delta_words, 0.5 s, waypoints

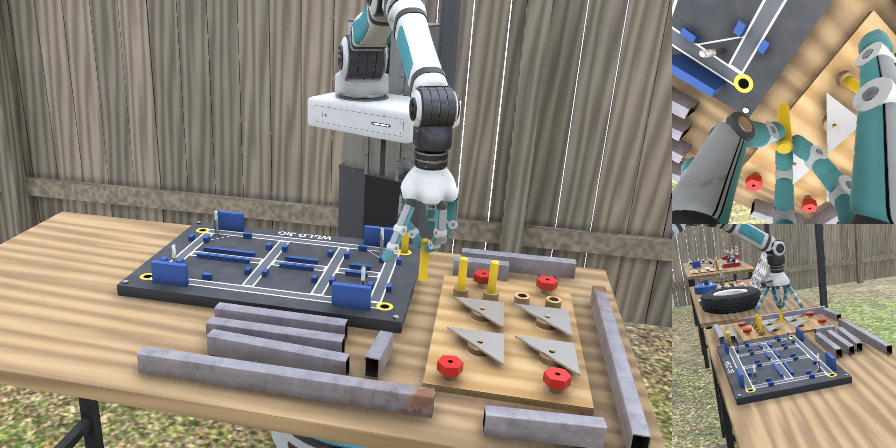R 175 467 1141, 1 100 1, 86 0 -52, 9, tips 0 -12 144, 97 -32 142, 7 10 145, -7 10 145, -95 -31 143. Base. Camera 597, 1 35 94, 100 -2 0

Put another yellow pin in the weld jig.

R left 71 down 39 near 6 ccw 7 open 1t500526480i500500500m485479482r514479482l495498496
